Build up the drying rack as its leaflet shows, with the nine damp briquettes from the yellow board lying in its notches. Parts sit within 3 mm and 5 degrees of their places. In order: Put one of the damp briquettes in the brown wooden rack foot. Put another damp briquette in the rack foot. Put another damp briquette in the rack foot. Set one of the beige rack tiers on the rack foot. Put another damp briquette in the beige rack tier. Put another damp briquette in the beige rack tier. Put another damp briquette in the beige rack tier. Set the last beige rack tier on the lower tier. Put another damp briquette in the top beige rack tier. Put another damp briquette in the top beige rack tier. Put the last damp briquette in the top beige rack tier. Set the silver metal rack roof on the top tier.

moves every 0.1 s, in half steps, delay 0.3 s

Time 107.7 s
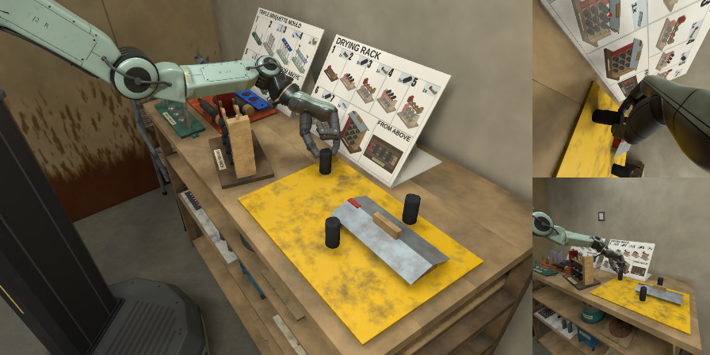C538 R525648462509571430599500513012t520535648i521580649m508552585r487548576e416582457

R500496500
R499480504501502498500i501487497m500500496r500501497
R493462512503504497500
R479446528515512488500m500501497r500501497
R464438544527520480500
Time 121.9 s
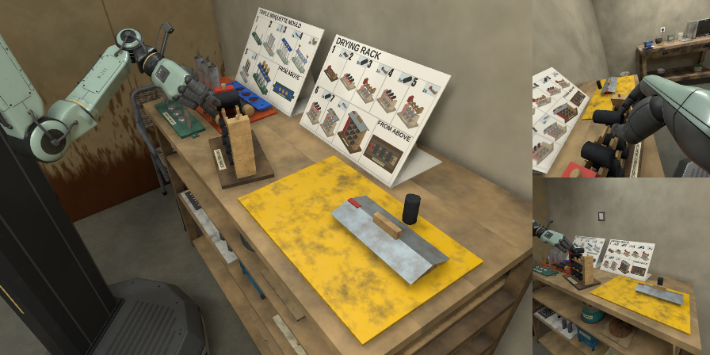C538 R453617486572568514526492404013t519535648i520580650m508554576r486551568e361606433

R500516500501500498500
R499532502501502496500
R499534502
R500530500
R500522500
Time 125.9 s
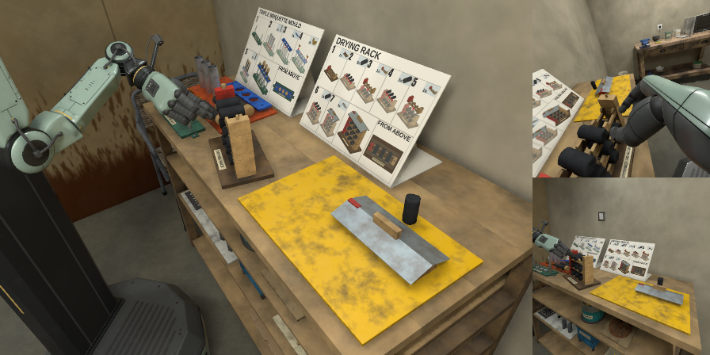C538 R447618477573567514527491404022t520528648i520585650m508552590r487549580e356606423

R576452456467472507500
R589472456465470508500
R593484458463470508500
R593492458461468507500
R593500458460466509500
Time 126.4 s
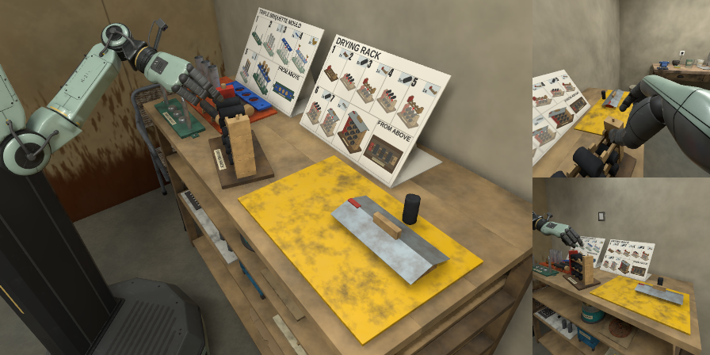C538 R461604467563577511550470419028t520523648i520589650m508552590r487549580e355606424

R593504458460466509500
R589508461460468509500
R587512462460468509500
R585514461460466509500
R582516462461466507500
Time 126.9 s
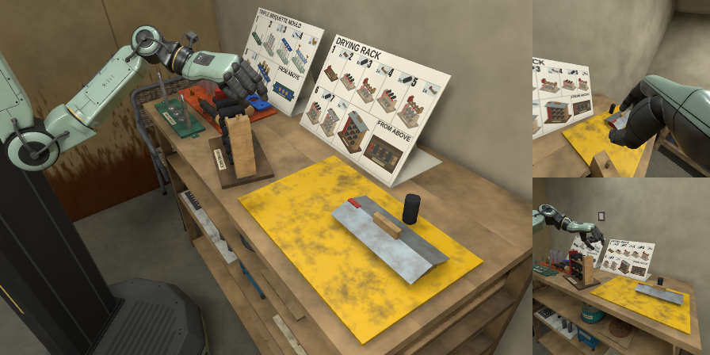C538 R486605455552585498575453454028t520523648i520589650m508552590r487549580e362606429

R580518462461466507500
R579522461462466509500
R581522460462468509500
R581524460462468509500
R580526457462466509500
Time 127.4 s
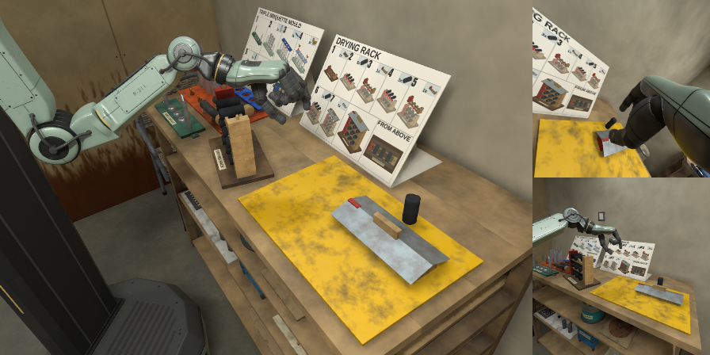C538 R509609443547587482588453500028t520523648i520589650m508552590r487549580e377604431

R581528455462466509500
R582532452462466509500
R583534450462468509500
R581536449464470510500
R579536448467470509500
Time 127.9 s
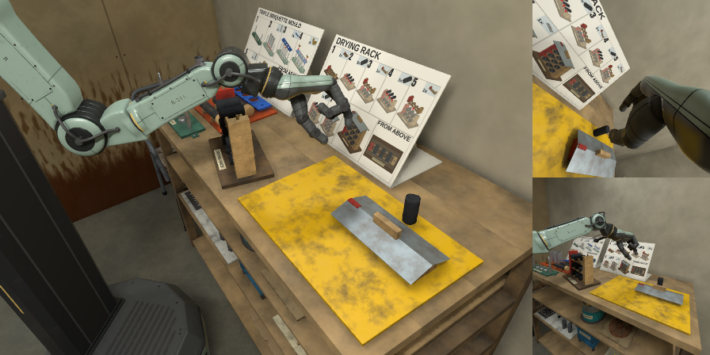C538 R531616430547581465585470543028t520523648i520589650m508552590r487549580e397598429

R572532450471474508500
R564528453476478508500
R551522461483482506500
R536514473489488502500
R520506486
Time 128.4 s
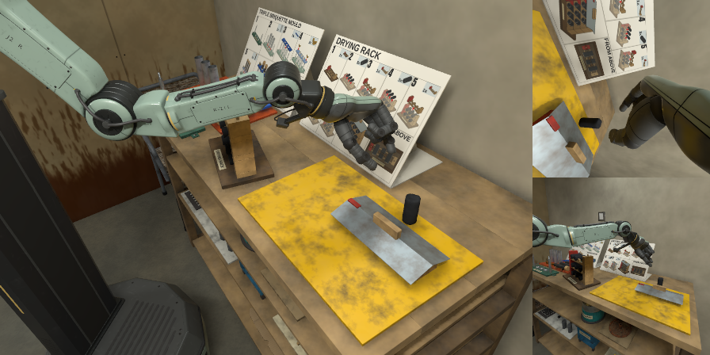C538 R552625416550573453572495569028t520523648i520589650m508552590r487549580e418586424

R508502496497498501500
hold
hold
R500502500
hold
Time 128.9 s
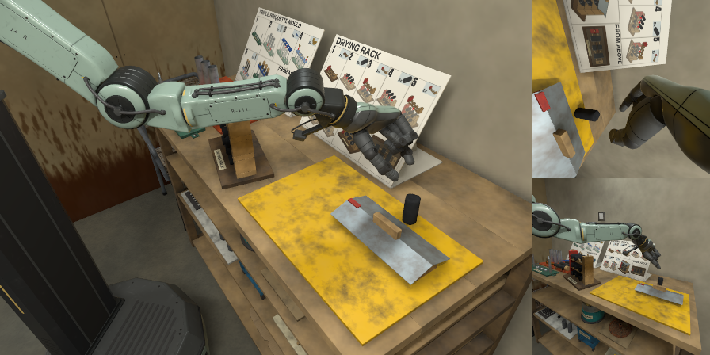C538 R558627412552571451568501573028t520523648i520589650m508552590r487549580e425581422

hold
B504500500
B513500500
B521500501
B521500501
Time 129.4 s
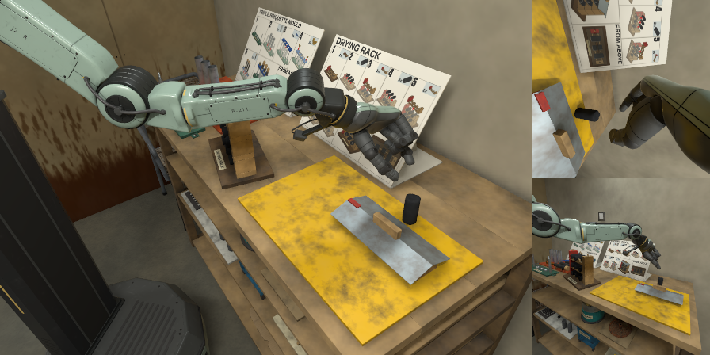C538 R558627411552571451568500573028t520523648i520589650m508552590r487549580e425581421

B512500501
hold
R489490502501500498500
hold
hold
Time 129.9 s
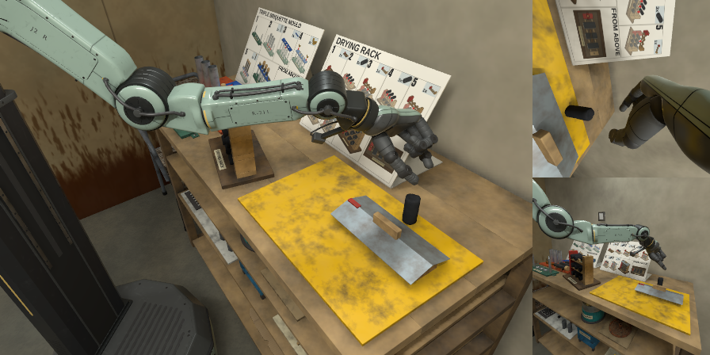C538 R567628410551571452568501573028t520523648i520589650m508552590r487549580e433580419

R507506498
hold
hold
hold
hold
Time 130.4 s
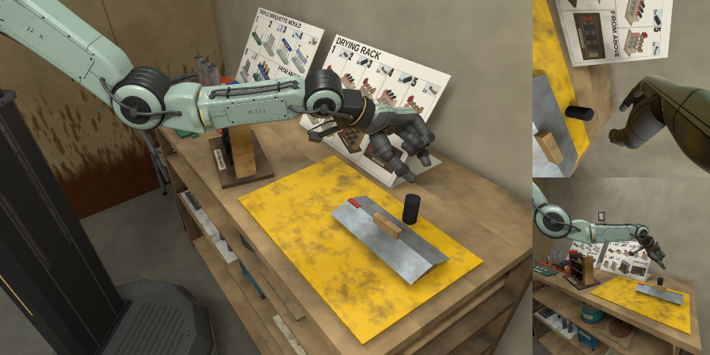C538 R566628409552571452568500573028t520523648i520589650m508552590r487549580e432581419

R503522499
R503542499
R500546500
R498538499
R498522499
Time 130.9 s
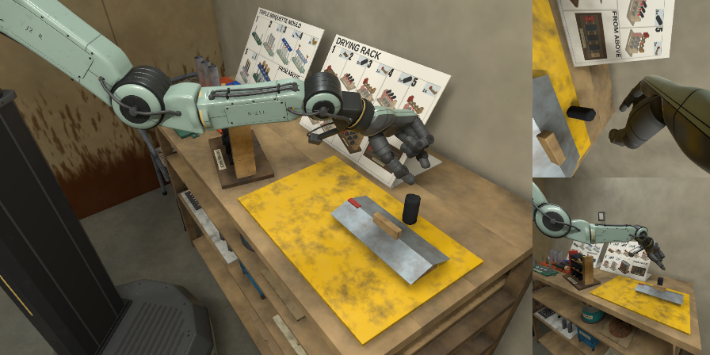C538 R566632410551571452568500573028t520523648i520589650m508552590r487549580e433580419

R500506500
hold
hold
R500518500
R498538499
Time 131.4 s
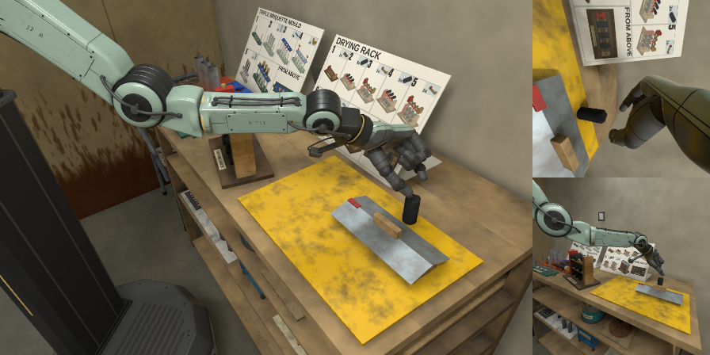C538 R566637409552571452568500573028t520523648i520589650m508552590r487549580e433580419

R498544499
R500540500
R500530500
R500518500
R500508500
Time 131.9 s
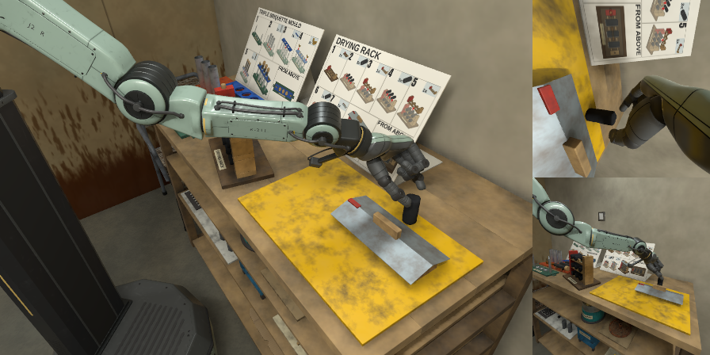C538 R566646409552571452568500573028t520523648i520589650m508552590r487549580e436577419

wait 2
Rt500501501i500499500
Rt500505500i500495500
Rt500508500i500492500
Rt500511500i501490500
Rt500504500i500496500
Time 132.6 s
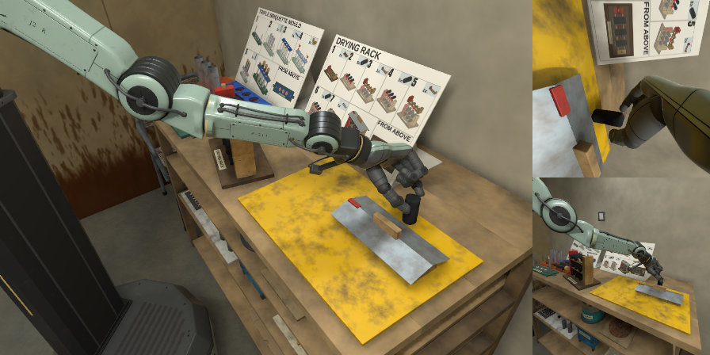C538 R566648409552571452568500573026t520524649i520588650m508552590r487549580e437576419

Rt500503499i500495499m500500499r500500499
Rt500508498i501490498m500500496r500500496
Rt501514496i502485496
Rm500500496r500500496
Rt501515496i502487496m500500496r500500497
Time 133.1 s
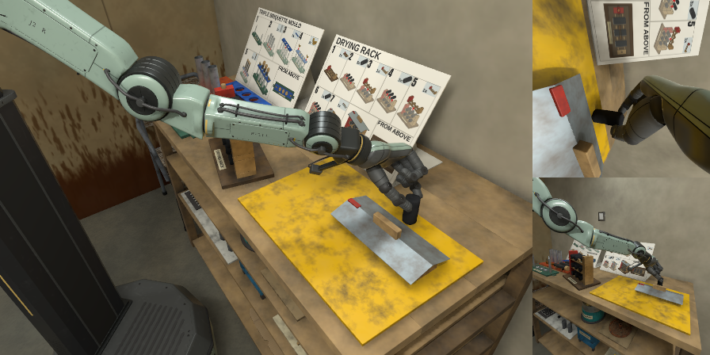C538 R566648409552571452568500573014t520532648i520579650m508552588r487549578e437576419

Rt501514497m500500496r500500497
Rm500500496r500501497
Rm500500496r500501497
R500496500
R499480502m500500496r500501497
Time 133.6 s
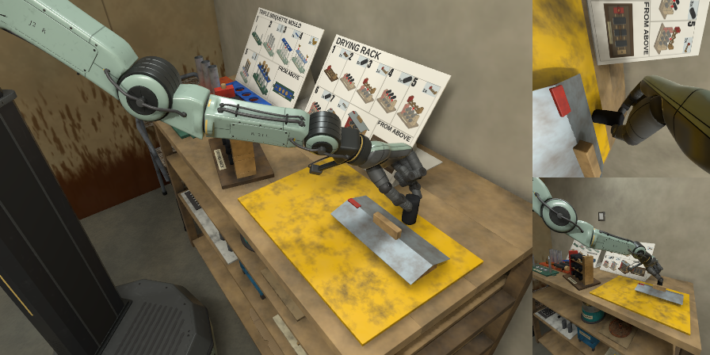C538 R566648409552571452568500573013t520533648i521578649m509552582r487549573e437576419

R497460501503500499500
R492442504507506498500
R485432505514512497500m500502498r500501498
R481428510518516496500
R473430516521518495500
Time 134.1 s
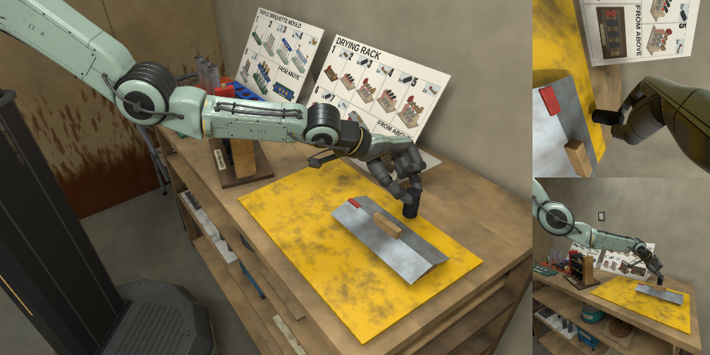C538 R565641410551572453569498572013t520533648i520578649m509552577r486551569e433580419

R465430519522520493500
R457434523526524493500
R446438529531528492500
R438442535531528490500
R430448540533530491500
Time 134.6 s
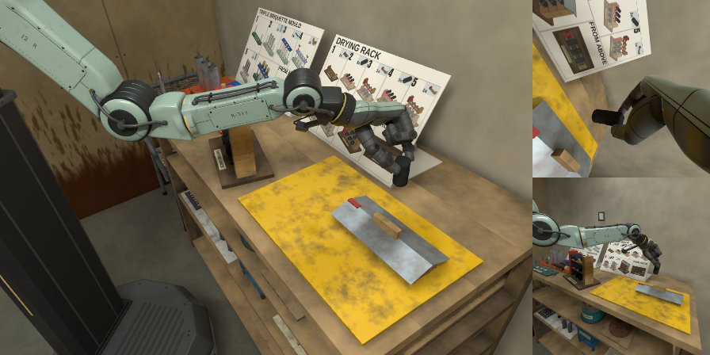C538 R556621415548578460580479556014t520533648i521578649m509554575r486551567e421589422

R420454543538534491500
R415462545540536489500
R415470545542536490500
R417478546540536489500
R417484546540536489500
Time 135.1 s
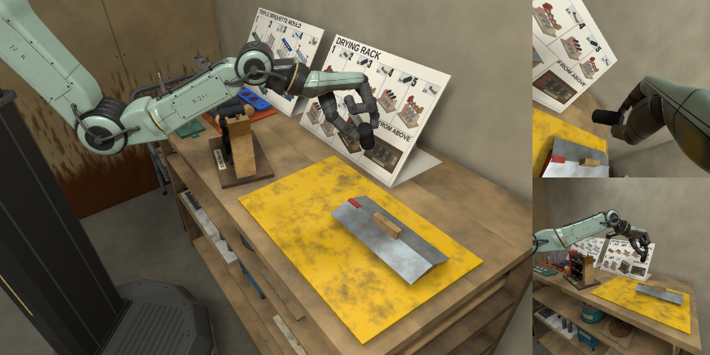C538 R536608426546585475589458519014t520533648i521578649m509554575r486551567e402599427

R417488546540534491500
R417494546540534491500
R417498546538534491500
R417500544538532491500
R417504544538532491500
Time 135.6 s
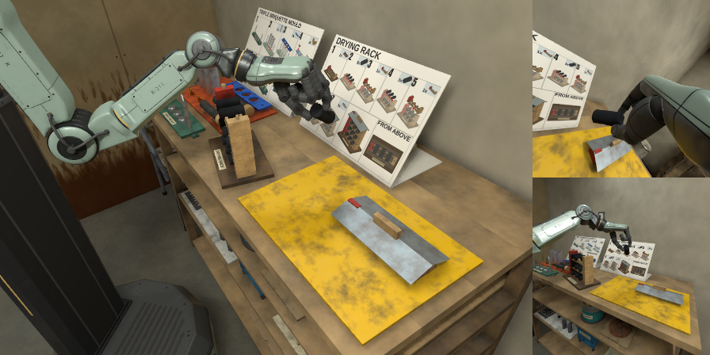C538 R512603439550586493582450471014t519533648i521578649m509554575r486551567e382605429

R417510546538532491500
R414514549540532491500
R411516550539532493500
R410520552537532492500
R408528553537532492500
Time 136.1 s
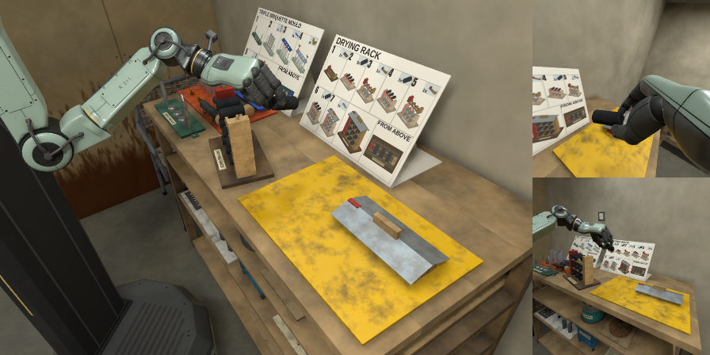C538 R489604452559580507561461431014t519533648i521578649m509554575r486551567e366606426

R408532553537530492500
R416536548532526495500
R426540543525522496500
R448542532520516499500
R469538520513510499500
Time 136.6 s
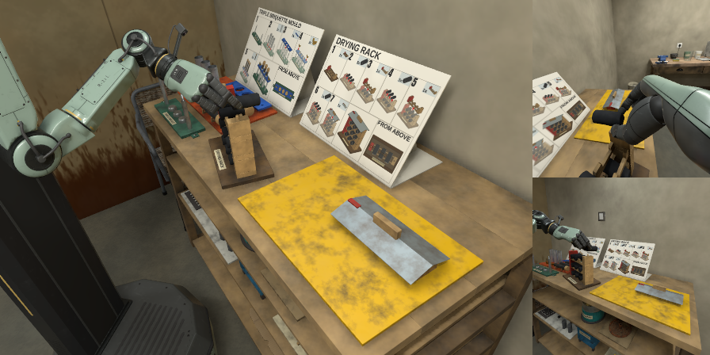C538 R464610466570571514534484407014t519533648i521578649m509554575r486551567e362606421

R486526510508504501500
R496512505
hold
hold
R500504500
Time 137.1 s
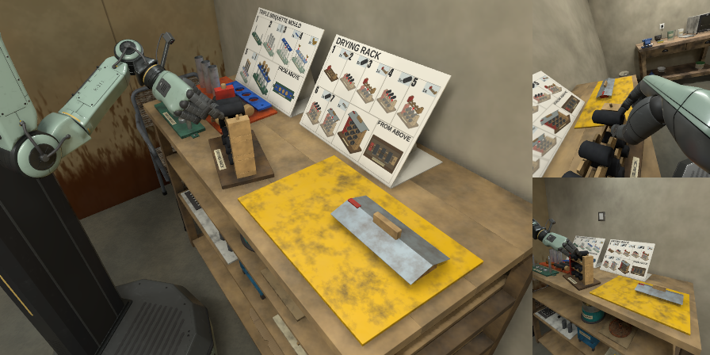C538 R456618471572567515526494403014t519533648i521578649m509554575r486551567e362606420

R498518499
R498532499501498498500
R499536502
R499532502
R500522500
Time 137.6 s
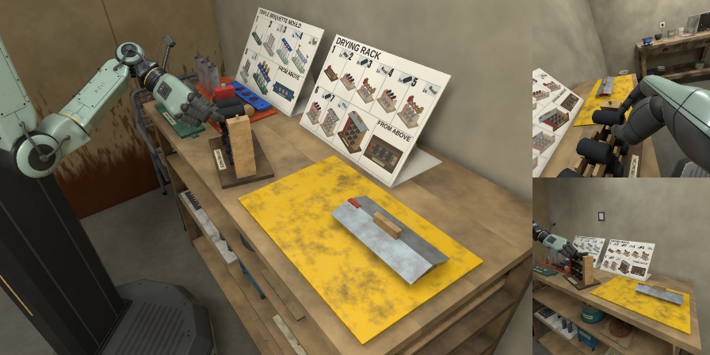C538 R456622471572567516526495404014t519533648i521578649m509554575r486551567e361606418

R500512500t502511498i501490498
R500506500t501504499i501497499
Rt500499500i500501500
hold
Rt500499500
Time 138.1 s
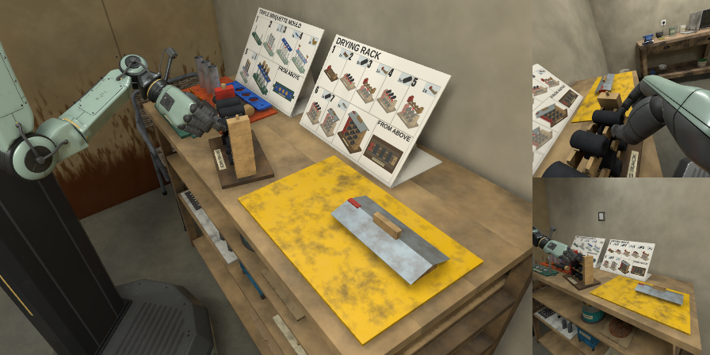C538 R456627472572567516527495404014t520533648i520579650m509554575r486551567e361606417

Rt500499500i500501500
Rt500497500i500503500
Ri499503500
Rm500500501r500499501
Rm500499506r500498506
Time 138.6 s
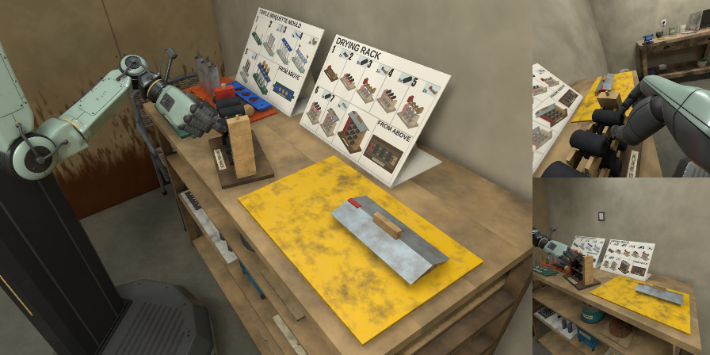C538 R456628472572567516527495404018t520531648i520581650m509554575r486551567e361606417

R498500499t500499500i500501500m500497509r500497508
R486496497m499498509r500498509
R476494491i500501500m499500508r500499506
R476496478r500500504
R484498468m500500503
R500500466m500500502
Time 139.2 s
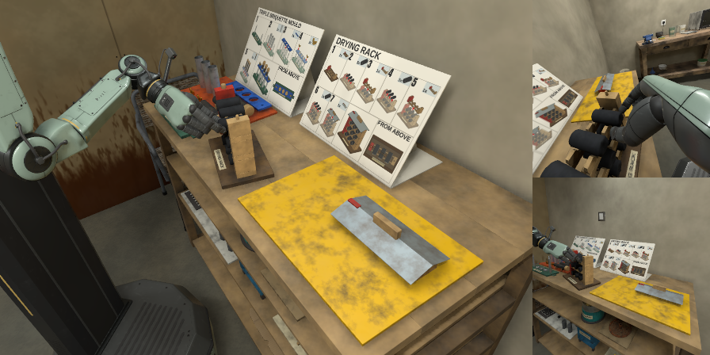C538 R454627471572567516527495404020t519528648i520584650m508552585r487548576e360605415

R513500471r500500501
R516500485
R517498500
R516500504
R514500503
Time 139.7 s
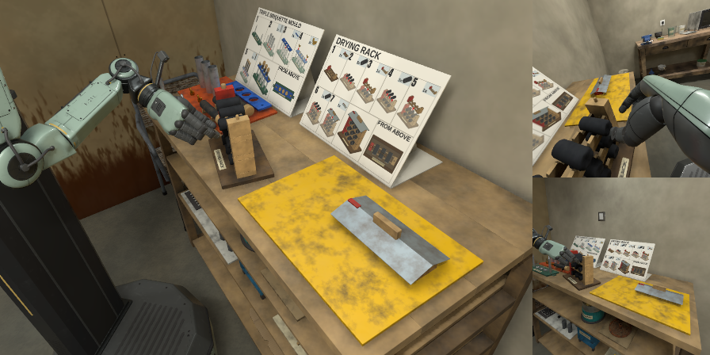C538 R453627463572567516527495404021t519528648i520585650m508552589r487548580e356604410

R507500503
R500498500
R488494498
R479486494
R476472495
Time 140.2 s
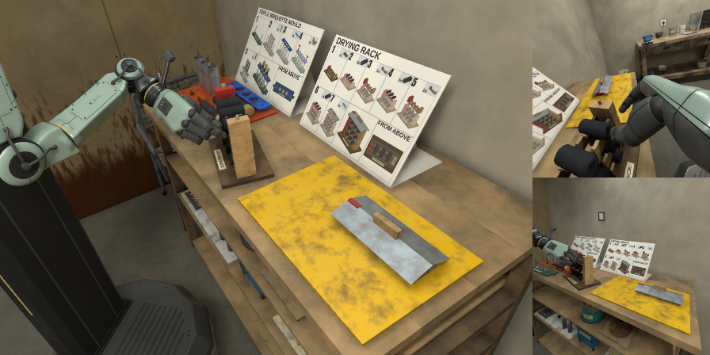C538 R456627464572567516527495404021t519528648i520585650m508552589r487548580e357605412

R481462499
R490474503
R499492502
hold
R500500500
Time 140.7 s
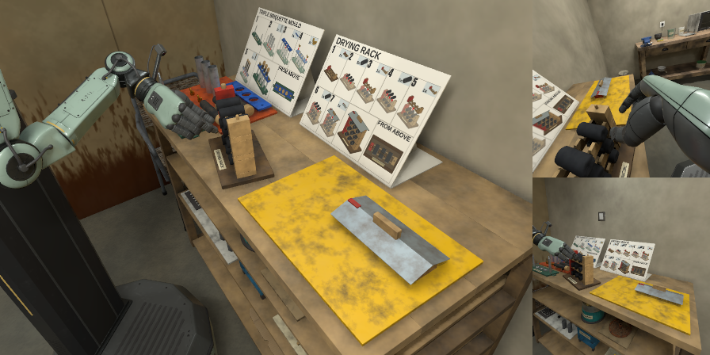C538 R451620463572567516527495404021t519528648i520585650m508552589r487548580e357605410

hold
Rt500495501i500506501m500500505
Rt500483503i502515503m499502523
Rt500474502i505527502m498526549
Rt500466498i509533498m499564553
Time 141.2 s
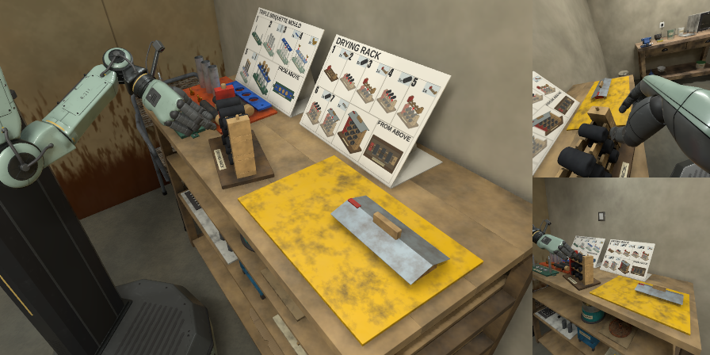C538 R451620464572567516527495404022t519527649i520586650m508552590r487548580e357605410

Ri507521498m501563535
Rt500484497i506513497
Rm502521500
hold
hold
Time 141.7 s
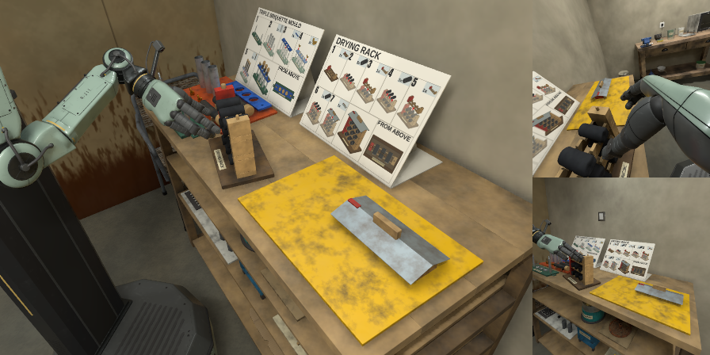C538 R451620464572567516527495404110t519489648i529622650m507615650r487548580e357605410

hold
hold
R503478493497496501500t500507501i500499500m500498500
R513458483492490504500t500510501i500496500m500494500
R534456472490484505500t500512501i500493500m500491500
R556460463487480506500t500511500i501494498m500490500
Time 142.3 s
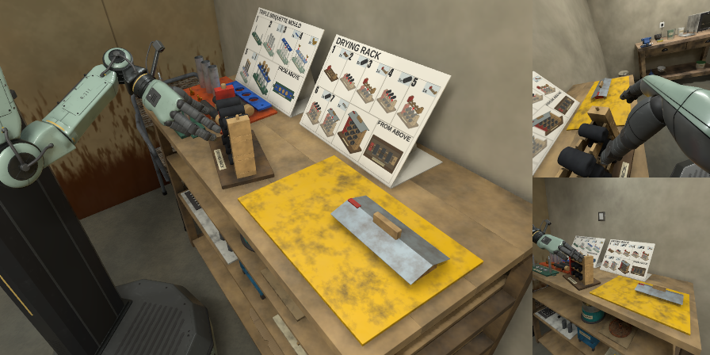C538 R451619463572567516527494404115t519487647i530622650m508626650r487548580e357604410

R566464461485478505500t500511500m500489500
R568472461483478504500t500511500i500495499m500489500
R567478463483476504500t500511500i500493500m500489500
R567480463483476504500t500511500i500490500m500489500
R570484462483476504500t500511500i500490500m500489500
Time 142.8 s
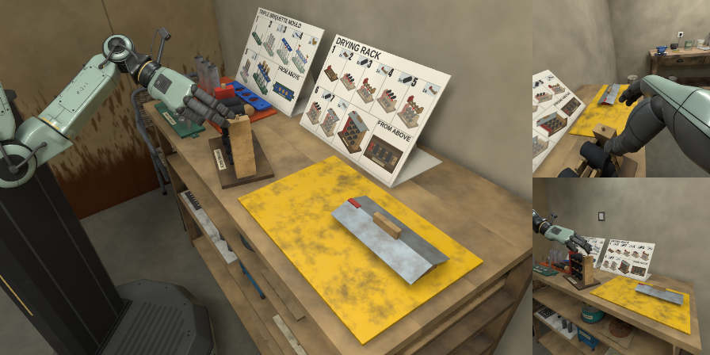C538 R464609455564574521545486412088t519505649i531611650m508612650r487548580e353605414

R570486460483476506500t500510500i500490500m500489500
R573488459480474508500t500509500i500489500m500489500
R578490457478470507500t500508500i500489500m500489500
R581494455478468507500t500508500i500489500m500489500
R583496454478468509500t500507500i500489500m500495500
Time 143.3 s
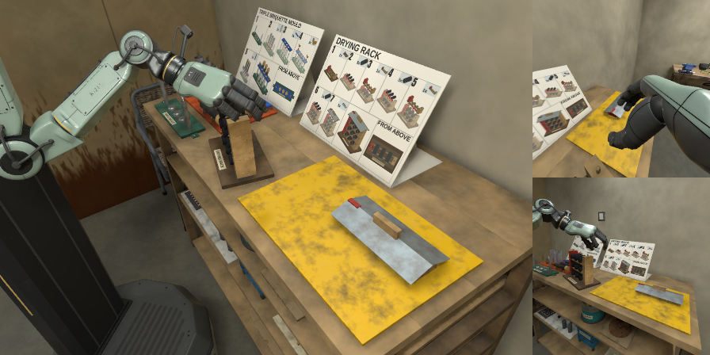C538 R483604444553582523566477428055t519521649i531597650m508594650r487548580e360606423

R585498450477466511500t500502500i500495500m500495500
R588500447475464510500t500502500i500496500
R591506444473462509500t500502499r500500499
R594510443472460511500t500499500i500499500r500501500
R592516442474460512500t500501500i500499500m500499500r500501500
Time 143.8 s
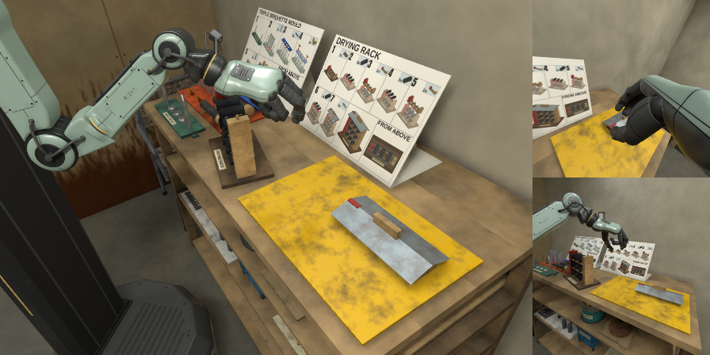C538 R505604431538591519587472459033t519530649i531582650m508582650r487548580e384604425

R588522441475462510500t501505499i500497499m500497499r500500499
R584528442475464510500t500501500i500499500m500501500r500499500
R575536447478466509500i500501500m500501500
R566542450478468509500r500500501
R558548453480470508500i500501500
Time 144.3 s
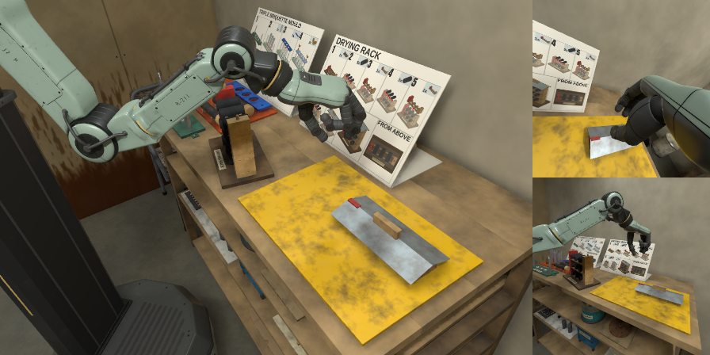C538 R529608414522597506597478501027t520533648i531579650m508579649r487549579e412594417

R546556462483474506500
R538564467483476506500
R531570473483476506500
R523578479485478505500
R514578486488480504500
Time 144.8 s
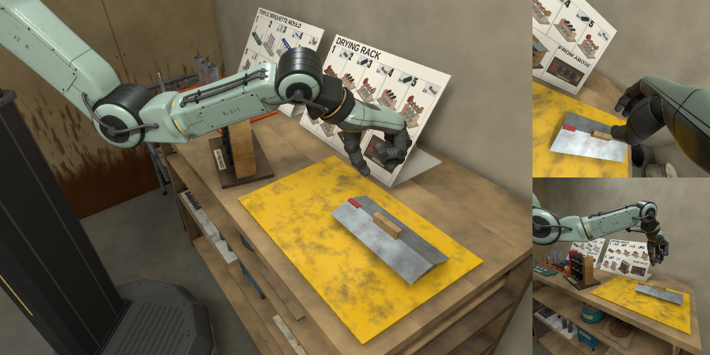C538 R545622400513599493594490532030t519532648i531581650m508581650r487548580e429582409

R506562496490486503500
R500538500493492502500
R499520504
R499506502498498499500
hold
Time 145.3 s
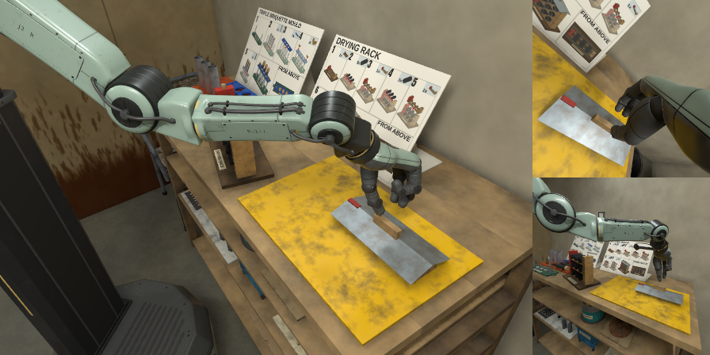C538 R549641396510598483587499549030t519532648i531581650m508581650r487548580e436575407

hold
R500514500
R500528500
R500536500
R500538500
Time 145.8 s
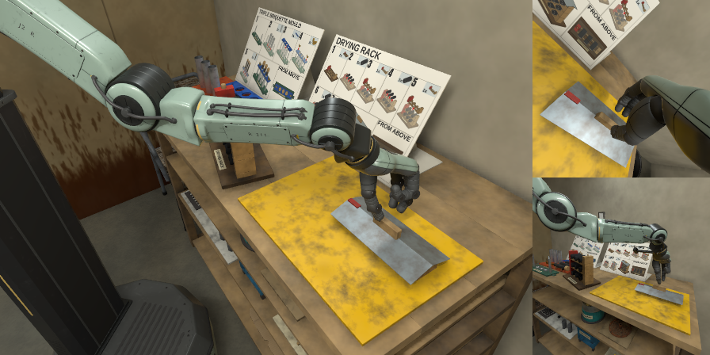C538 R549642396511598482586500551030t519532648i531581650m508581650r487548580e437575407

R498530499
R498518499
R500508500
hold
hold
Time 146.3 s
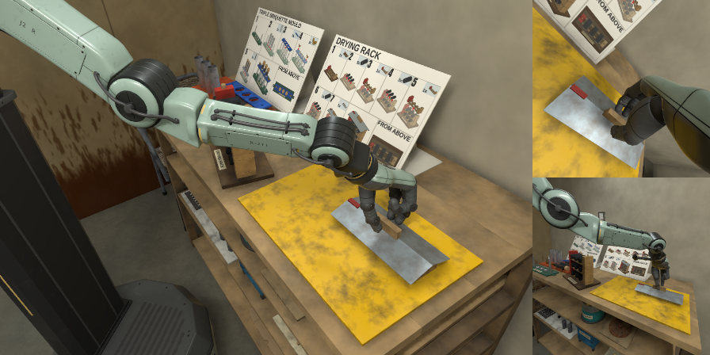C538 R549651396510598482586500551030t519532648i531581650m508581650r487548580e439573406

Rt500501500i500499500m500499500
Rt500504500i500495500m500496500
hold
Rt500504500i500495500m500496500
Rt500503500i500495500m500496500
Rt500503500i500495500m500496500
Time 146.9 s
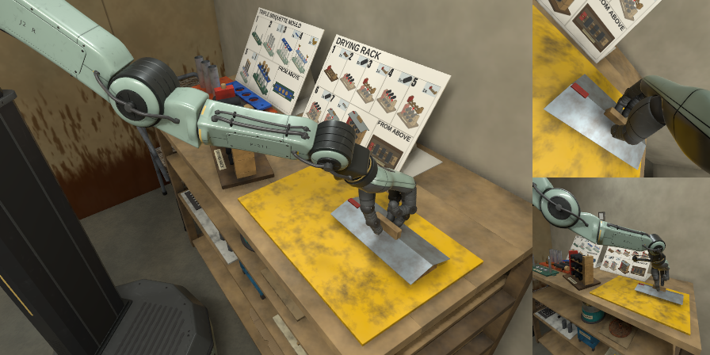C538 R549652396511598482586500551024t519534648i531577650m508578650r487548580e439572406

Rt500503500i500495500m500495500
Rt500504500i500495500m500495500
Ri500501500m500495500
Rt500504500i500502500m500495500
Rt500503499i499497499m500499499r500500499
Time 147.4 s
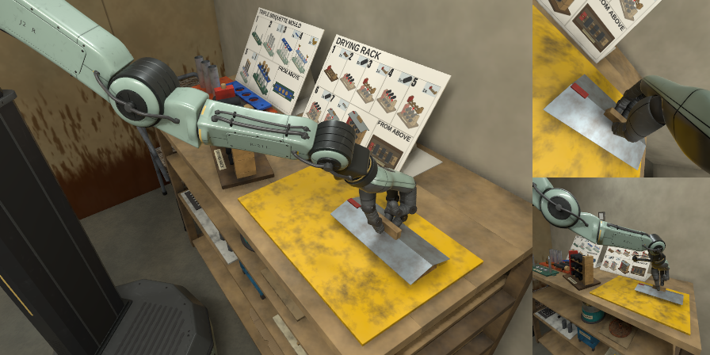C538 R549652396511598482586500551013t520539648i531571650m508571650r487548580e439572406

Rt501508498i499493499m500497498r500500497
Rt501513496i499491498m499494497r500500496
Rm499494497
Rt501514496i499492498m499493497r500500496
hold
